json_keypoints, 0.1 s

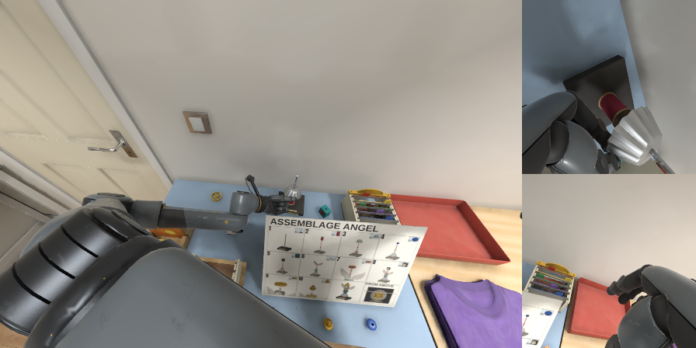R 400 -307 430, 0 0 -100, 100 0 0, 96, tips 17 -13 122, 29 106 123, 6 107 125, -18 107 121. L 508 107 104, 60 -79 8, -18 -4 98, 0, tips 16 -40 123, 24 -49 124, 6 -45 63, -14 -43 56. Base. Head 29 49. Camera 118 37 697, 57 31 -76, 48 -88 0
{"right": {"points": [400.5, -307.4, 549.9, 342.5, -307.4, 429.9, 458.5, -307.3, 429.8], "thumb": [16.8, -12.7, 121.9], "index": [29.1, 106.0, 123.5], "middle": [5.6, 107.0, 124.6], "ring": [-18.0, 106.8, 121.1]}, "left": {"points": [435.7, 201.9, 94.3, 506.2, 106.3, 113.6, 509.8, 107.1, 93.9], "thumb": [15.8, -40.1, 122.7], "index": [23.6, -48.7, 124.3], "middle": [5.6, -45.0, 63.0], "ring": [-13.6, -43.0, 56.0]}, "base": [0.0, 0.0, 0.000], "head": [0.503, 0.860]}

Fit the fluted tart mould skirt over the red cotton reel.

{"right": {"points": [400.5, -307.4, 549.9, 342.4, -307.4, 430.0, 458.4, -307.2, 429.9]}, "left": {"points": [434.2, 202.4, 81.2, 505.3, 106.5, 97.1, 508.3, 107.6, 77.4], "thumb": [26.3, -59.2, 114.7], "index": [22.2, -31.0, 115.7], "middle": [5.6, -45.0, 62.9], "ring": [-13.4, -42.6, 56.4]}, "base": [0.2, 0.0, 0.000]}
